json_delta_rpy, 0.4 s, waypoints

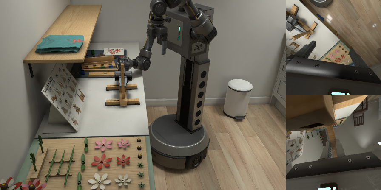R 591 106 907, 51 83 -25, -85 52 -1, 17. L 524 355 1221, 0 0 -100, 0 100 0, 110. Base. Camera 1324 1436 1734, -48 -72 -51, -84 55 1

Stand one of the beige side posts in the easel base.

{"right": {"position": {"x": -0.4, "y": -0.2, "z": 0.1}, "rotation": {"roll": -0.1, "pitch": 0.0, "yaw": 0.0}, "grip": 0.30}, "left": {"position": {"x": 0.2, "y": 0.0, "z": -0.2}, "rotation": {"roll": 0.0, "pitch": -0.1, "yaw": 0.0}}, "base": {"forward": 0.1, "left": 0.0, "turn_left": 0.0}}
